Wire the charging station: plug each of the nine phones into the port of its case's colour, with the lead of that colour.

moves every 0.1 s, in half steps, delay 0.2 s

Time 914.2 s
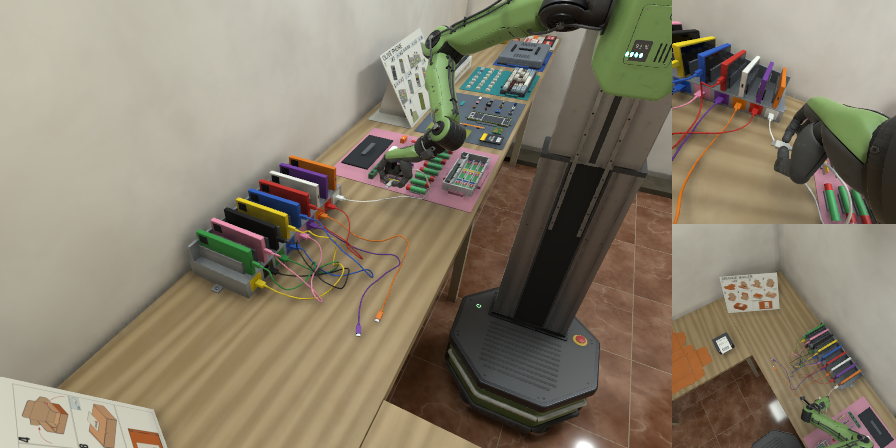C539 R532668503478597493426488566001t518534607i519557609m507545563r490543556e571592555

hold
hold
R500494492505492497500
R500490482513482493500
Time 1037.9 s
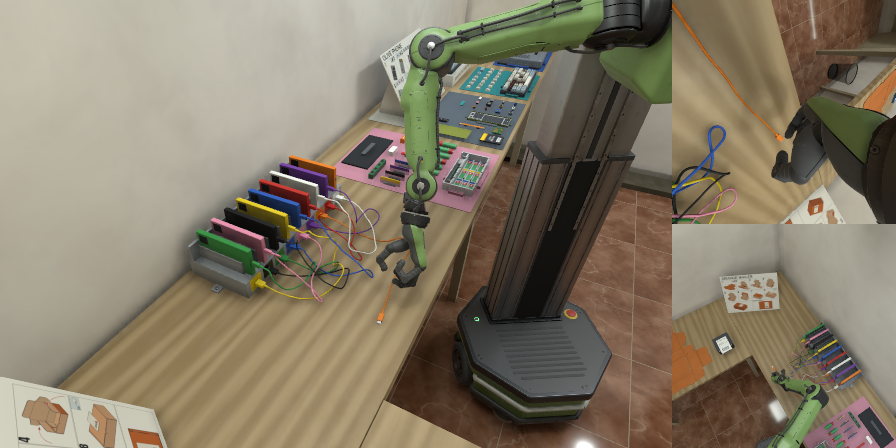C539 R522678423422558475560558445012t517527606i517567608m506543574r490541566e549576489

R503498503483552488500
R505498504481554488500
R505500504479554487500
R504500501479552487500
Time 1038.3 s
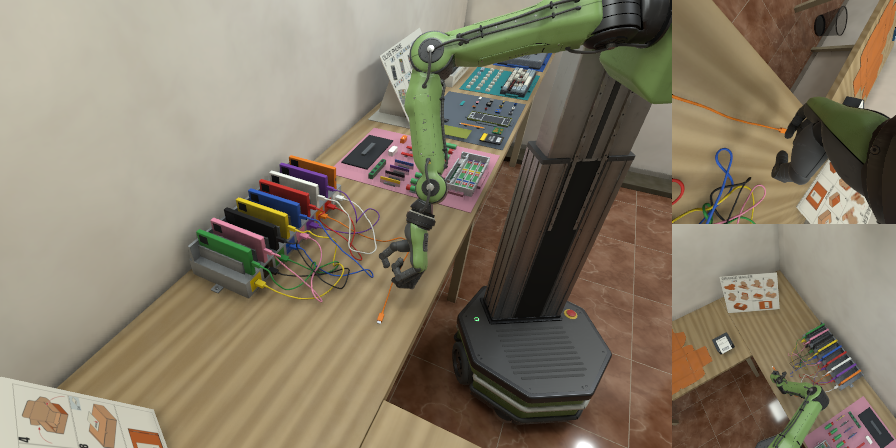C539 R523678425422563498539545420012t517527606i517567608m506543574r490541566e550579491

R504500501479550487500
R502498501476550488500
R502500501476550488500
R503502499474550488500
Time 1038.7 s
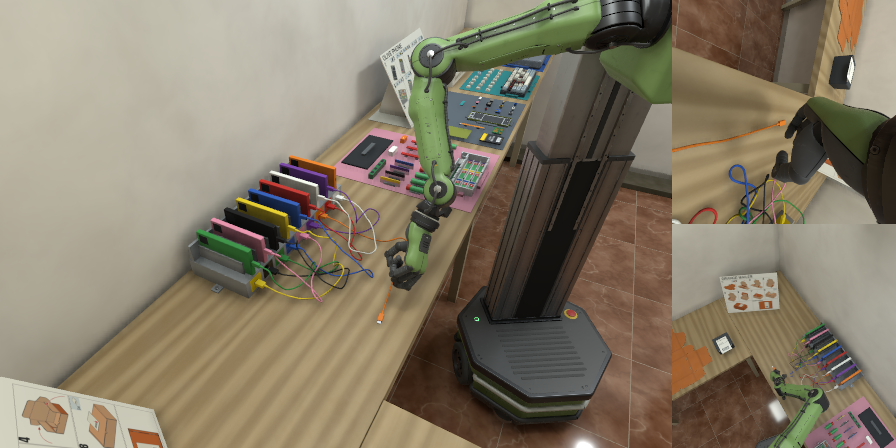C539 R524678427431571515509529405012t517527606i517567608m506543574r490541566e551582492

R501502496473550487500
R501502496473548487500
R499502496472548489500
R499502496472548489500
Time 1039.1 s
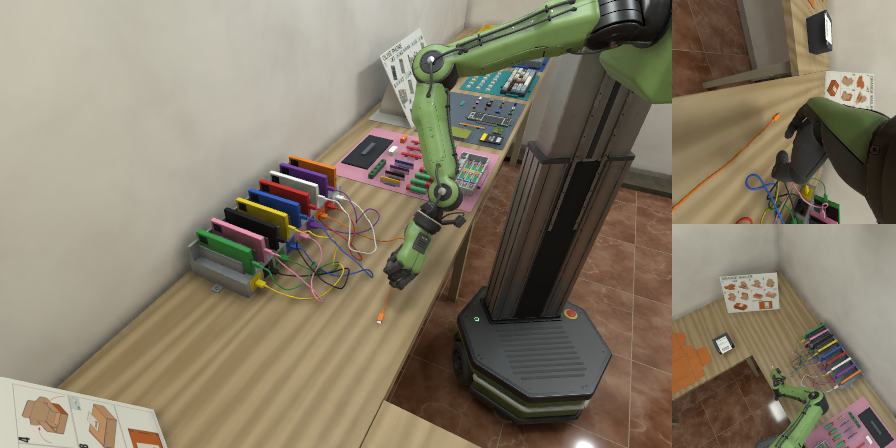C539 R525679427446581523476512404012t517527606i517567608m506543574r490541566e553587493

R498502493472548489500
R498502493470546489500
R498504493470546489500
R496504492469548490500
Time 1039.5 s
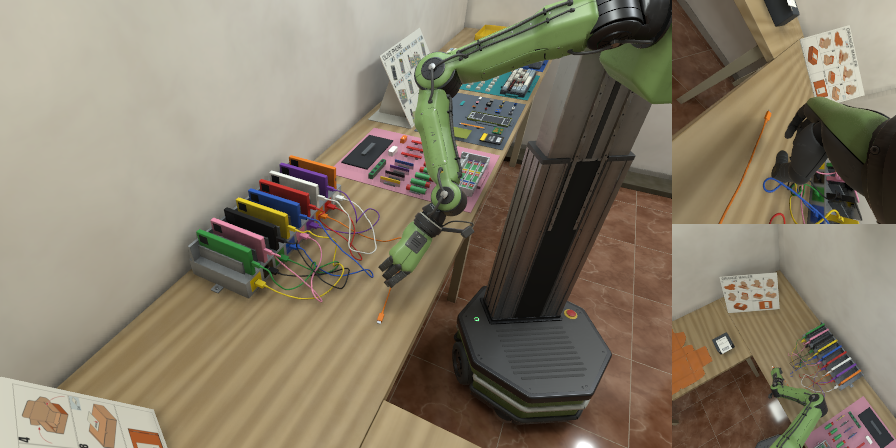C539 R525680426461589522445496417012t517527606i517567608m506543574r490541566e555592494

R496506492469548490500
R497506491468546490500
R495506490468546490500
R494506492468546490500
